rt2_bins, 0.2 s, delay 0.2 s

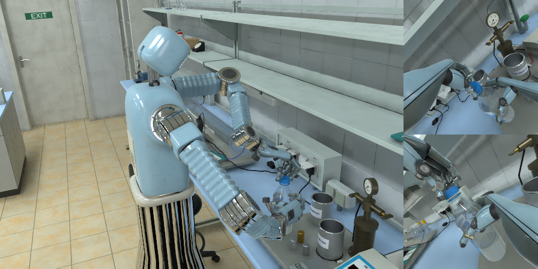R 447 -124 135, -7 96 -28, 100 7 0, 85, tips 16 36 128, 25 137 127, 6 139 127, -12 139 122, -28 135 106. L 452 -129 242, -2 3 -100, -99 14 2, 32, tips 17 -66 127, 25 -115 128, 6 -114 127, -11 -106 122, -27 -109 106. Camera -242 -1197 927, 30 88 -37, 94 -35 -5

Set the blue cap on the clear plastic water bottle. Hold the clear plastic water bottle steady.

0 128 128 128 128 128 128 89 128 128 128 128 128 128 128 128 128 128 128 128 128 128 128 129 128 127 129 130 48 215 128 128 128 128 128 128 128 128 128 128 128 128 128 128 128
